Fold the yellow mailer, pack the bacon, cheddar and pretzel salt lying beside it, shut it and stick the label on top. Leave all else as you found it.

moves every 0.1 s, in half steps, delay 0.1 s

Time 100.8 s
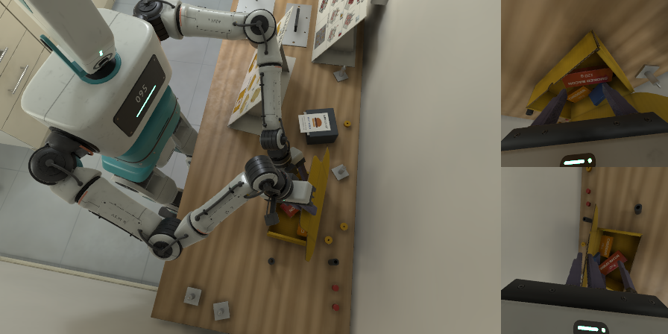C571 R533702287553584485419555523012e439681266 L530745308534585460576500565088e498651402

L510508494
L506496500
hold
L503502500
L506518495
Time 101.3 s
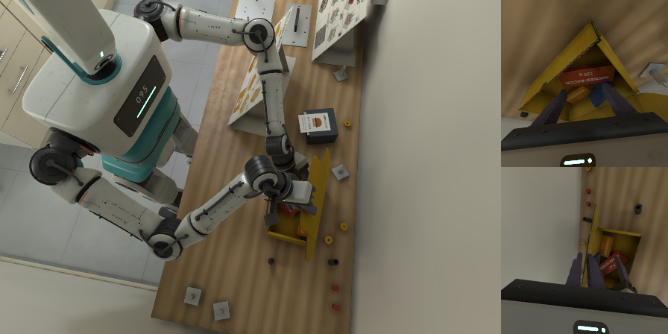C571 R533702287553584485419555523012e439681266 L533747306534585459576500565088e497654399

L508534491
L506536492
L506528495
L503522497
R504500499 L499518499500496500500
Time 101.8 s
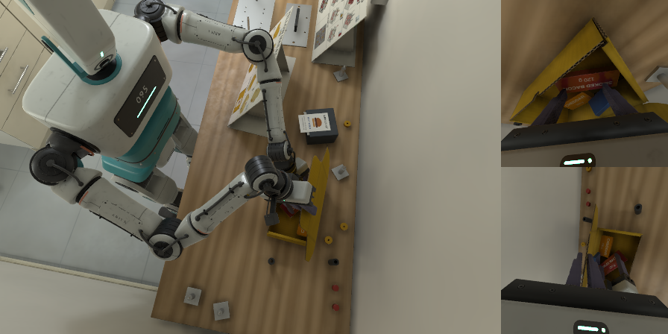C571 R533702287552584485419555523012e439681266 L534755304535585459576500565088e496660396

R520498493501500504500 L493518498501484501500
R542496487502500509500 L488518495501470501500
R551496485 L483518493501464501500e487508461
R551496485 L482518495501464501500e485510459
R552502483498500491500 L480518496501464501500e483512456
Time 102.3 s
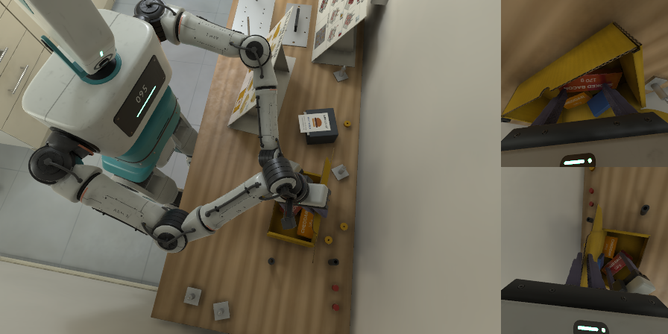C571 R541700285549586486417551523012e444675270 L533755303543584467561500580088e495661391

R554508482494500478500 L482518495503466503500
R554514482492500473500 L486518496503480503500
R548516484494500476500 L492516499
R506512495500500494500 L494506500501498504500
R458504507503500513500 L494492500
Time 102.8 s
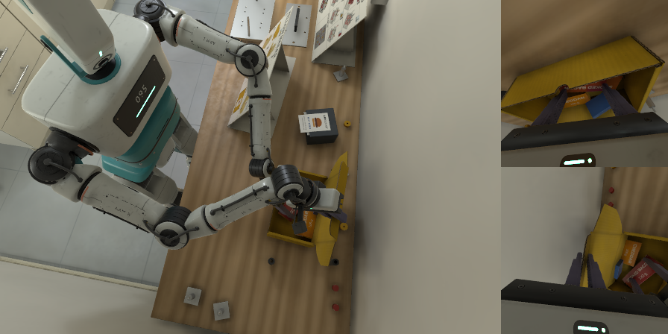C571 R553701281562577483426564520013e445676272 L531755303548584476545500589088e492662384

R435496515507500523500 L494474500
R437492516507502523500 L500458500
R461492510503500516500 L501472501
R484496503
hold
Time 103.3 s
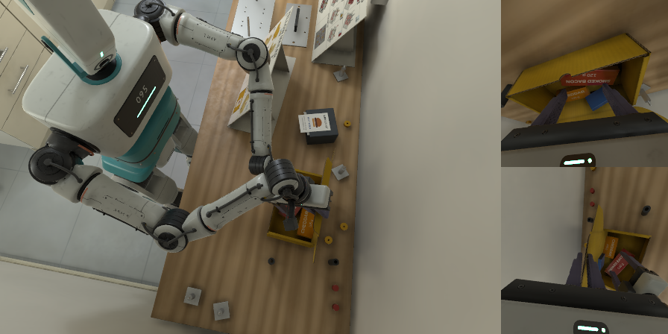C571 R540700285548587487416550523012e444675270 L530749303547585476544500590088e493658386

hold
L504500489493498501460
L510502478486498505460
L513502475483498507460
L511500477483498507500
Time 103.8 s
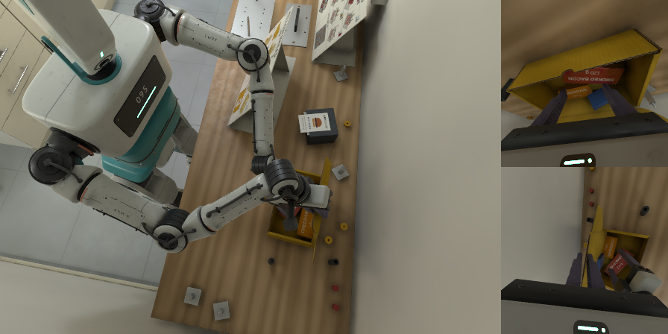C571 R540700285548587487416550523012e444674270 L531749300545584471543507590088e493660386

L511500477483498507460
L513500478483498505460
L513502478484498506460e500508503
L515502481487498506460
L524502484491500502473
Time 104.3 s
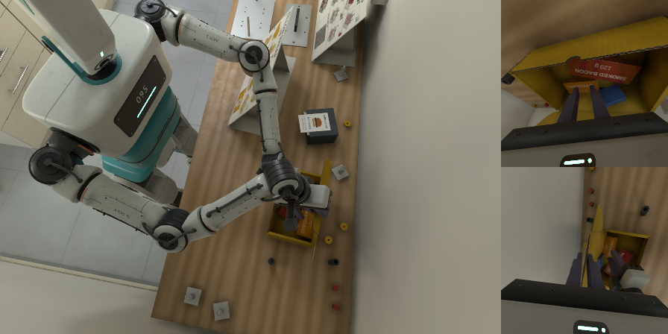C571 R540700285548587487416550523012e444675270 L535749293541582459540524588016e493663388

L530506489494500500500
L536508492
L534508496
L524506506
L512506516500500500500
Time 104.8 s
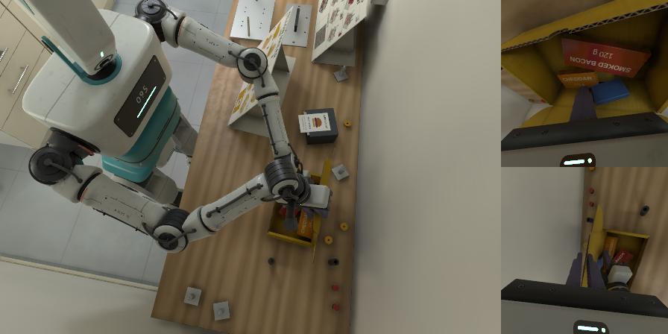C571 R540700285548587487416550523012e444674270 L543751291540581456540527588000e492667386

L507502523
L507502523
L507504523
L503502521
L486494515e509484516
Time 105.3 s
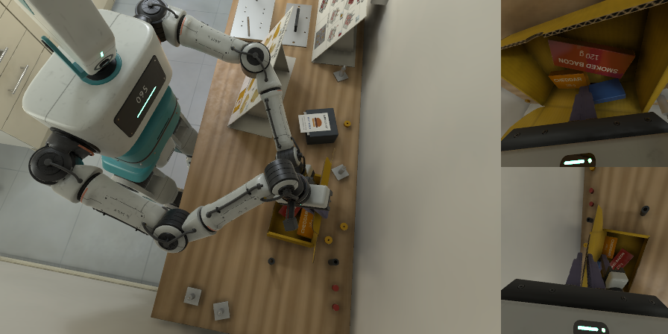C571 R540700285548587487416550523012e444675270 L545752297540581456540527588000e494668391

L470486505e508474515
L462482502
L463484503
L477490501
hold
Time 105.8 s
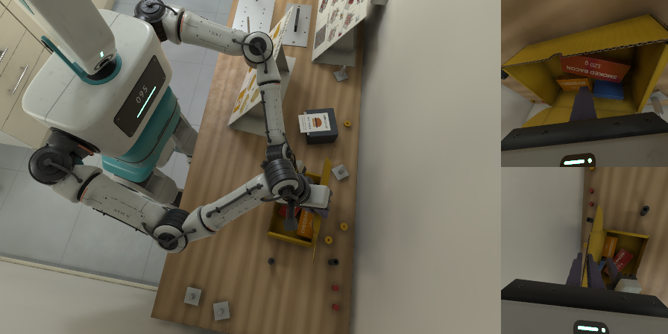C571 R540700285548587487416550523012e444674270 L537748299540580456540527587000e496663395

hold
hold
L486466529500508497540
L472432559502518493540
Re500502500 L473418572502524490540e517432595
L477420571502526490540e506430594
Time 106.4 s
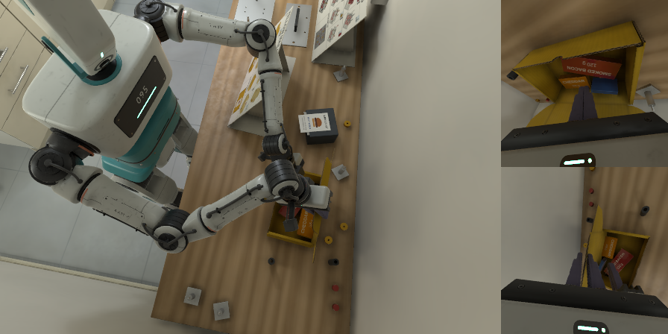C571 R540700284548587487416550523012e444674270 L534740305540580454546526585011e498657404

L494416569504530489540
L513412572506536486537
L522410574505540485500
R500502500499502496500 L525414571504542483500
R500502500495502483500e480522478 L532426563504544483500
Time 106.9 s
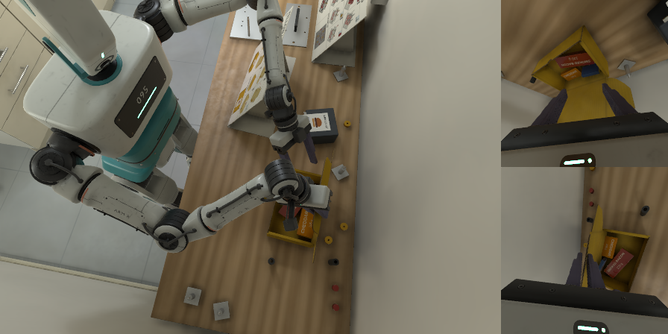C571 R540700285548587487416550523012e445675270 L534717325534576445572516567088e497639431

R499504499492500470500 L536442553505544482500
R499506499489500464500 L545472535504546480500e495542539
R500506497490500461500 L550506523506550479500e506564513
R503506497490500461500 L552530510506548479500e512562489
R501506499491500463500 L550536496504542480500e514550471
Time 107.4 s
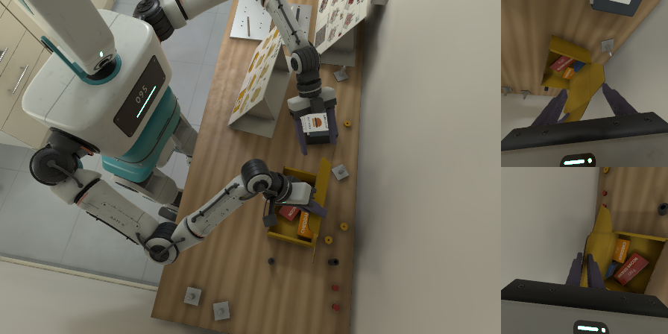C571 R540700285569569481433572518013e435686263 L545706337521574436595499530088e493644445

R501504499494500476500 L537544478502524487500
R503504500 L521552463500504494500
R504504499499500499500 L513554454500494497500
L510550454500492497500
L506534471499494499500
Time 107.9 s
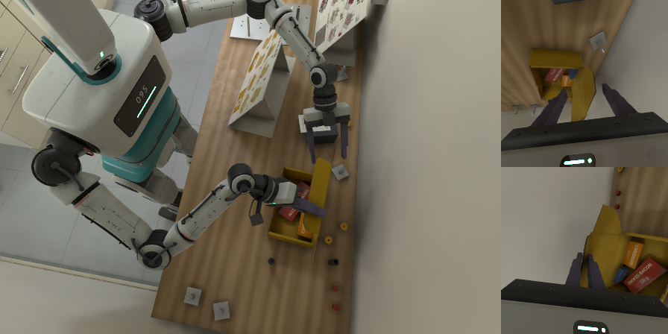C571 R540701285581555478447584515013e428692260 L553718331516573434599490513088e497655434

L502512490
hold
hold
hold
hold
hold
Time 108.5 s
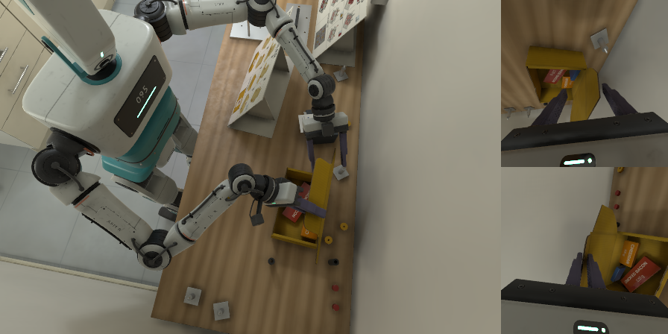C571 R540701285580555478447583515013e428692260 L554723327518573434598489515088e498657431

L500498500
hold
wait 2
L503502500499496496460
R500498500500500497500 L504502499499490493460
R500500500498500491500 L506502498498488494460e500480503
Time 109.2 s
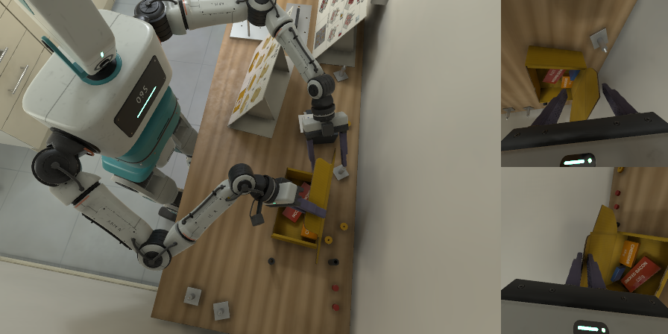C571 R540701285580555478447583515013e428692260 L554722327520572434598488517088e498657431

R500502500495498483500 L506500498496490496460
R501504499494498478500 L503500497499492499460
R503504497494500476500 L503500497499492501460
R504504499493500468500 L503498497498490504460
R506504498490500461500 L501500499501490507474
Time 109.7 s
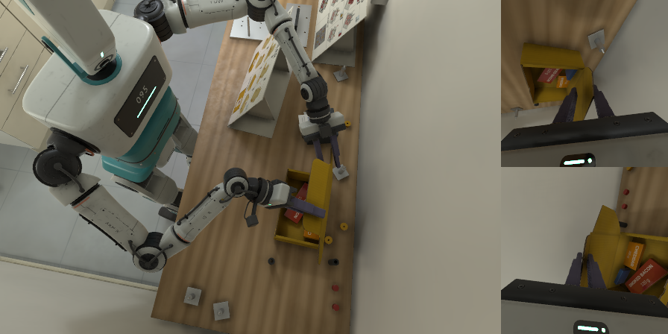C571 R540702284588542477459591511013e423698259 L555722326529570435595485526026e498653431

R506502498488500457500
R501504499489502454500
R501506499487502452500
R501506499489500454500
R499510496488500457500e486528529
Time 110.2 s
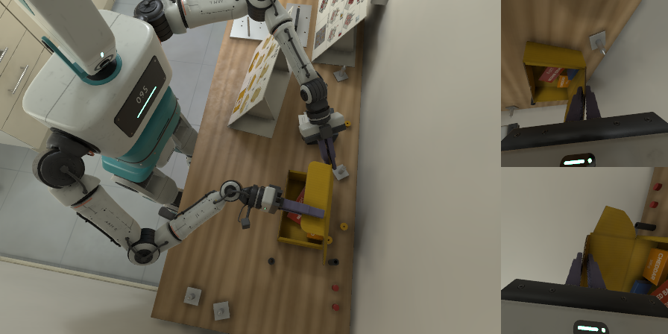C571 R541702284597501474499600500013e412711264 L556722326530571437594487530005e498651430

R499514496488502457500e504512523
R501512499488502457500
R501510499491500463500
R500504500
R499502499499500496500
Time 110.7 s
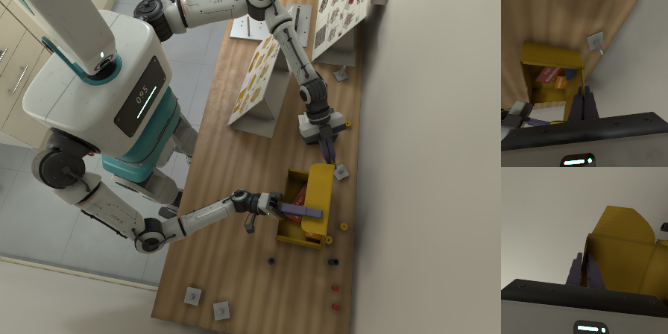C571 R541705284589461476538592490012e414714272 L556722326531572438594485530003e498650429

hold
hold
R500500500500500500500 L500500500500500500500
R500500500499500499500 L500502500
R501504499498500494500 L499504499496500504500
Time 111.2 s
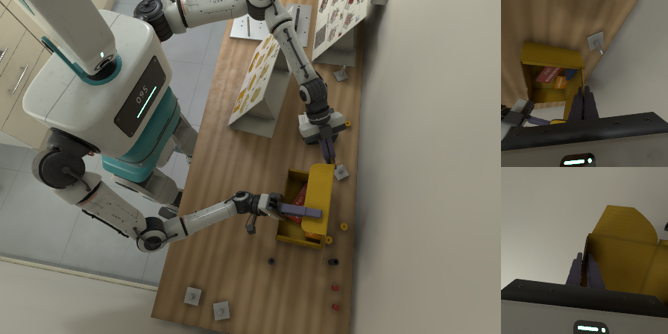C571 R541704284588459477540591490012e414714272 L556722326532572438594484530002e498650429

R501506499498500491500 L499504499494500508500
hold
L496506498494500505500
L496506498
hold
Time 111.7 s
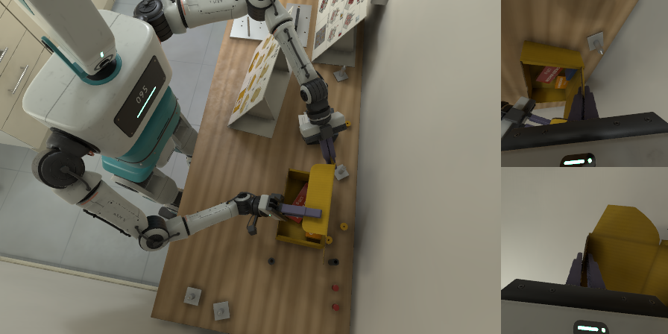C571 R541705285587455478543589489012e416714273 L556722326531572438594485530002e498650429

R501502499500500500540
R501502499500500500540
R501502499500500500540
R500502497500500500540
R501502499499500499540
R500502500499500499540
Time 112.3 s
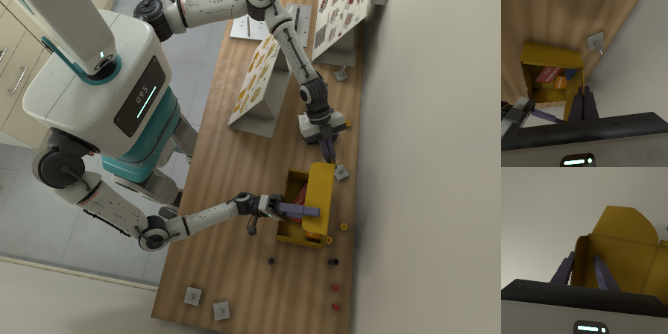C571 R541705284587455478544589489052e416714273 L556722326531572438594486530002e498651429

R500502500500500500540
R501502499500500500540
R501500499500500500526
hold
R499500501502500506500
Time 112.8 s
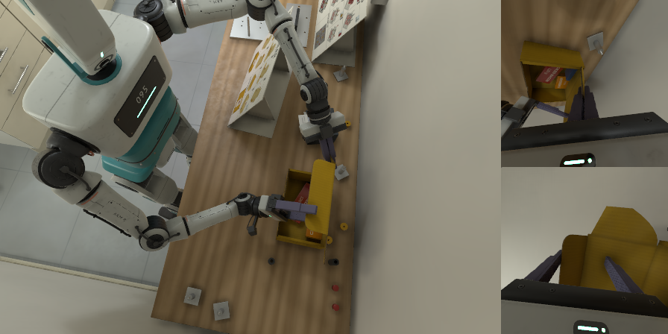C571 R541705284586455478544589488102e416714273 L556722326531572438594486531002e498651429

R491504502507498526500
R478504506510496542500
R457496512510494545500
R443492514512494543500
R437492505520498538500e454498469
